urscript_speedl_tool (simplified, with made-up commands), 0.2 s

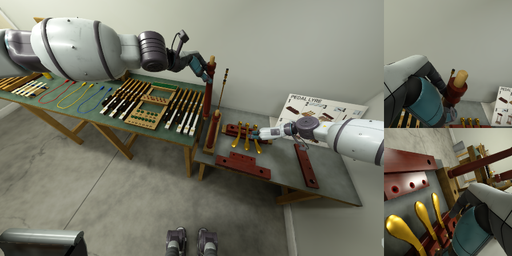R 405 670 436, -6 85 52, -100 -2 -8, 51, tips 21 10 153, 21 107 155, 9 54 93. L 72 312 499, 73 68 -9, -11 -1 -99, 10, tips 22 -37 153, 24 -79 154, 9 -56 79. Base. Camera 789, 0 81 59, 100 0 0

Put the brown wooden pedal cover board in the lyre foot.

right: speedl(in_tool([0.061, -0.087, -0.086, -0.24, 0.01, -0.66]), a=5)
right: rq_move(155)
right: set_thumb([0.000, 0.024, 0.000])
right: set_index([0.003, -0.021, 0.000])
right: set_middle([0.000, 0.000, -0.006])
left: speedl(in_tool([0.000, 0.000, 0.000, 0.00, 0.00, 0.00]), a=5)
left: rq_move(255)
left: set_thumb([0.000, 0.000, 0.000])
left: set_index([0.000, 0.000, 0.000])
left: set_middle([0.000, 0.000, 0.000])
set_base([0.000, 0.000, 0.00])
